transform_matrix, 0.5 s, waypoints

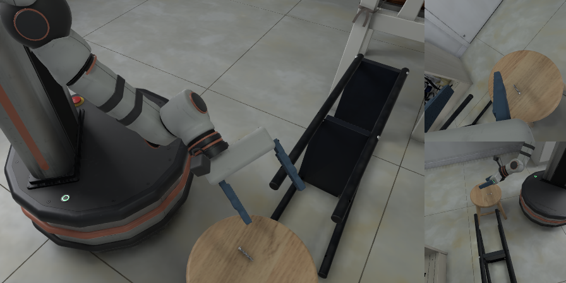R 298 -407 407, 37 -77 -52, -92 -24 -30, 96. Camera 183 -688 912, 13 67 -73, 98 -20 -1
matrix: -0.110 -0.924 0.367 0.298 -0.588 -0.238 -0.773 -0.407 0.802 -0.301 -0.517 0.407; gripper: 0.096

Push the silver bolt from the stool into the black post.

matrix: 0.274 -0.831 0.484 0.257 -0.414 -0.557 -0.720 -0.419 0.868 -0.003 -0.497 0.403
